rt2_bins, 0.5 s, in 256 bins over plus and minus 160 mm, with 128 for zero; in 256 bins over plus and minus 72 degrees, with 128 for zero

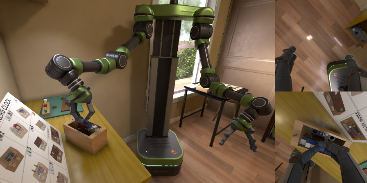R 663 -495 942, -1 -2 -100, -7 -100 2, 0, tips 0 -10 145, 12 2 143, -12 13 147. L 613 282 767, 22 -6 -97, -25 -97 0, 126, tips 0 75 145, 12 -74 147, -12 -74 147. Base. Camera 1159 -273 1258, -94 2 -34, 1 100 3

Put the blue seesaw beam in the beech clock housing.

0 129 128 119 130 130 132 255 128 128 128 128 128 128 128 128 128 128 128 128 128 128 128 0 128 128 128 128 128 128 128 128 128 128 128 128
